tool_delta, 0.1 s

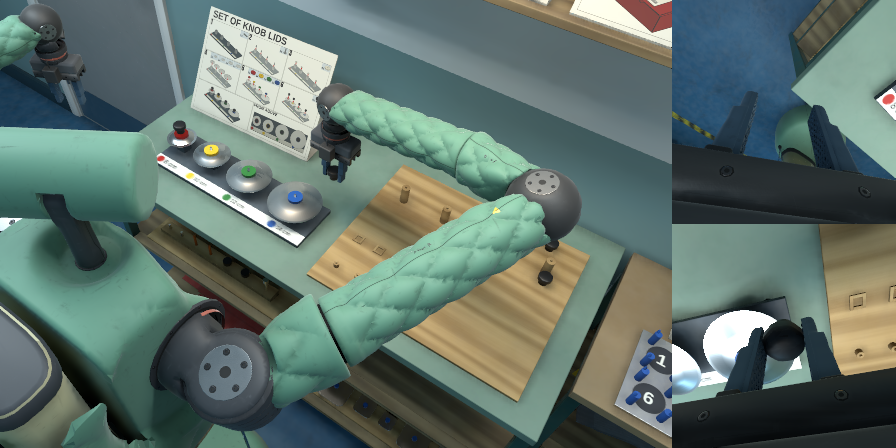R 34 978 965, 0 100 0, 82 0 -57, 33. L -644 942 1173, 0 100 0, 99 0 -11, 48. Base. Camera 1124, 3 77 64, 100 -4 0

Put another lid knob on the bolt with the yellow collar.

R488445500500500500497 L500500500 B500500500
